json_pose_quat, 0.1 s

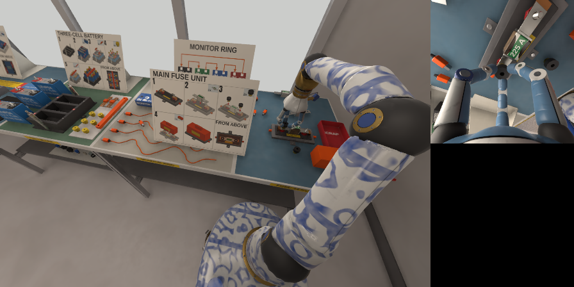R 552 -47 67, 0 -1 -100, -100 0 0, 21, tips 0 -19 146, 16 9 146, -16 10 146. Base. Camera 13 166 542, 60 13 -79, 21 -98 0
{"arm": {"position": [0.552, -0.047, 0.067], "rotation": [0.005, 0.709, -0.705, 0.004], "gripper": 0.021, "thumb": [0.000, -0.019, 0.146], "index": [0.016, 0.009, 0.146], "middle": [-0.016, 0.010, 0.146]}, "base": [0.000, 0.000, 0.000]}

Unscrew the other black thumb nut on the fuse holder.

{"arm": {"position": [0.552, -0.046, 0.067], "rotation": [0.004, 0.705, -0.710, 0.002], "gripper": 0.007, "thumb": [0.000, -0.017, 0.145], "index": [0.013, 0.007, 0.145], "middle": [-0.013, 0.007, 0.145]}}
